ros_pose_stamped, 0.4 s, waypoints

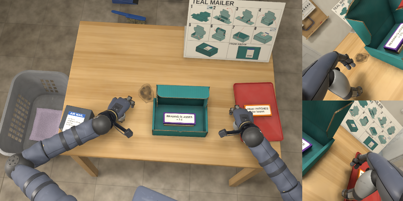R 519 -308 840, 9 0 -100, 100 4 9, 65, tips 15 7 125, 24 87 126, 7 86 125, -10 40 66, -21 39 59. L 535 148 857, 16 -7 -98, -90 41 -17, 55, tips 15 -12 124, 24 -81 125, 6 -82 125, -10 -40 66, -22 -39 60. Base. Camera 55 11 2124, 39 3 -92, 5 -100 -1
right_pose: {position: {x: 0.5193, y: -0.3076, z: 0.8403}, orientation: {x: 0.694, y: 0.719, z: 0.033, w: 0.032}}
right_gripper: {position: 0.0649}
right_thumb: {thumb_x: 0.0152, thumb_y: 0.0067, thumb_z: 0.1247}
right_index: {index_x: 0.0240, index_y: 0.0866, index_z: 0.1257}
right_middle: {middle_x: 0.0067, middle_y: 0.0865, middle_z: 0.1254}
right_ring: {ring_x: -0.0096, ring_y: 0.0403, ring_z: 0.0660}
right_little: {little_x: -0.0211, little_y: 0.0390, little_z: 0.0594}
left_pose: {position: {x: 0.5351, y: 0.1484, z: 0.8573}, orientation: {x: -0.540, y: 0.837, z: -0.073, w: 0.048}}
left_gripper: {position: 0.0547}
left_thumb: {thumb_x: 0.0152, thumb_y: -0.0120, thumb_z: 0.1243}
left_index: {index_x: 0.0236, index_y: -0.0813, index_z: 0.1252}
left_middle: {middle_x: 0.0061, middle_y: -0.0822, middle_z: 0.1251}
left_ring: {ring_x: -0.0103, ring_y: -0.0398, ring_z: 0.0658}
left_little: {little_x: -0.0216, little_y: -0.0389, little_z: 0.0597}
base: {forward: 0.0000, left: 0.0000, turn_left: 0.000}

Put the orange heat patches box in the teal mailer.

right_pose: {position: {x: 0.6132, y: -0.4406, z: 0.8054}, orientation: {x: 0.681, y: 0.733, z: 0.000, w: 0.002}}
right_gripper: {position: 0.0648}
right_thumb: {thumb_x: 0.0152, thumb_y: 0.0070, thumb_z: 0.1247}
right_index: {index_x: 0.0239, index_y: 0.0863, index_z: 0.1256}
right_middle: {middle_x: 0.0067, middle_y: 0.0864, middle_z: 0.1254}
right_ring: {ring_x: -0.0097, ring_y: 0.0403, ring_z: 0.0662}
right_little: {little_x: -0.0209, little_y: 0.0391, little_z: 0.0586}
left_pose: {position: {x: 0.5352, y: 0.1484, z: 0.8571}, orientation: {x: -0.539, y: 0.837, z: -0.073, w: 0.048}}
left_gripper: {position: 0.0542}
left_thumb: {thumb_x: 0.0154, thumb_y: -0.0128, thumb_z: 0.1240}
left_index: {index_x: 0.0236, index_y: -0.0812, index_z: 0.1252}
left_ring: {ring_x: -0.0104, ring_y: -0.0398, ring_z: 0.0658}
left_little: {little_x: -0.0213, little_y: -0.0389, little_z: 0.0598}
base: {forward: 0.0001, left: 0.0000, turn_left: 0.000}
